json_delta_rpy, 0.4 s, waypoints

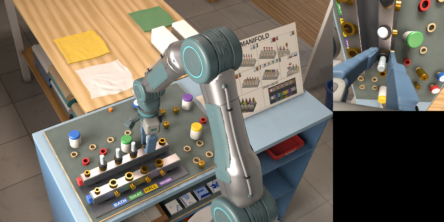R 483 20 78, 0 1 -100, 98 -21 0, 25. Base. Camera -330 502 1172, 59 -40 -70, -52 -85 5

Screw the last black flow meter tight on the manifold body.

{"arm": {"position": {"x": -6.6, "y": -9.1, "z": 0.3}, "rotation": {"roll": -0.9, "pitch": 0.4, "yaw": -50.5}, "grip": 0.21}, "base": {"forward": 0.2, "left": 0.2, "turn_left": 0.0}}
